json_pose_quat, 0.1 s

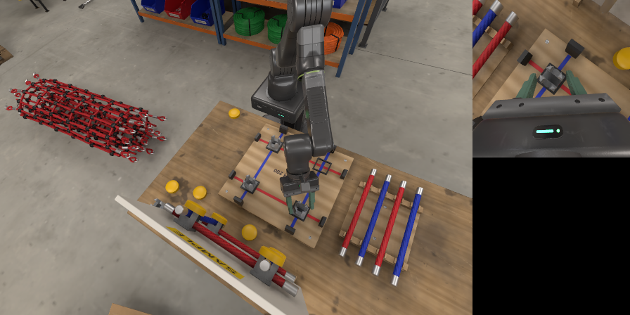R 613 351 57, 38 35 -86, 68 -74 0, 60. Base. Camera 887 381 817, -37 -37 -85, -54 83 -12
{"arm": {"position": [0.613, 0.351, 0.057], "rotation": [0.099, -0.898, -0.350, -0.249], "gripper": 0.060}, "base": [0.000, 0.000, 0.000]}

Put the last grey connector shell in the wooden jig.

{"arm": {"position": [0.609, 0.343, 0.089], "rotation": [0.099, -0.898, -0.350, -0.248]}}
